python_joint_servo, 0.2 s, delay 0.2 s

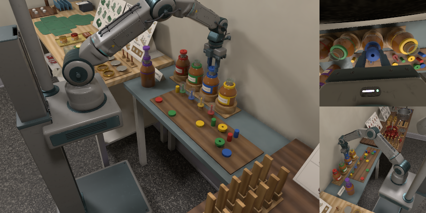R joints 13 53 22 72 -21 59 4, 696 -8 186, 1 0 -100, 13 -99 0, 38. Torso joints 553. Base. Camera -25 -903 816, 34 72 -61, 90 -44 -2
arm.servo_j([0.231, 0.918, 0.392, 1.251, -0.361, 1.032, 0.070])
arm.gripper.move(0.038)
torso.move(0.553)
base.move(0.000, 0.000, 0.000)

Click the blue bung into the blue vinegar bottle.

arm.servo_j([0.231, 0.917, 0.392, 1.250, -0.361, 1.034, 0.069])
arm.gripper.move(0.054)
